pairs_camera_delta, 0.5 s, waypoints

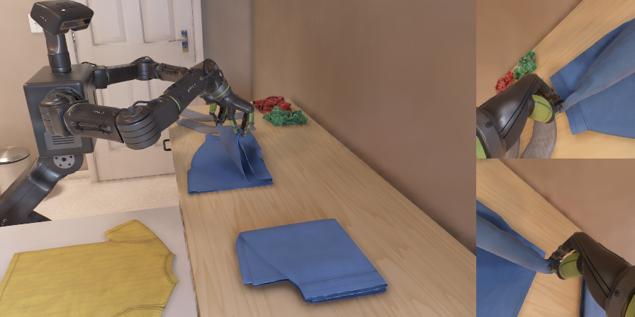R 9 -87 1296, 2 91 41, 98 -10 18, 0, tips 16 36 125, 21 51 126, 7 50 126, -12 47 122, -28 49 109. L -76 -151 1727, 0 91 42, -98 9 -19, 0, tips 15 -36 123, 22 -48 125, 5 -46 125, -12 -47 122, -28 -49 109. Base. Camera 1423, -2 -91 -41

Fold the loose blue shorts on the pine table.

R: position x=-21 y=+20 z=+3 rotation rx=+1.0 ry=+2.0 rz=-4.4 thumb thumb_x=+5 thumb_y=+38 thumb_z=-20 index index_x=-2 index_y=-23 index_z=-11 middle middle_x=-2 middle_y=-12 middle_z=-6 ring ring_x=+0 ring_y=+0 ring_z=+0 little little_x=+0 little_y=+0 little_z=+0 | L: position x=-2 y=+4 z=+1 rotation rx=+1.0 ry=+1.9 rz=-4.4 thumb thumb_x=+4 thumb_y=-30 thumb_z=-14 index index_x=-4 index_y=+20 index_z=-10 middle middle_x=+0 middle_y=+9 middle_z=-6 ring ring_x=+0 ring_y=+0 ring_z=+0 little little_x=+0 little_y=-1 little_z=+0 | base forward=+0 left=+0 turn_left=+0.0
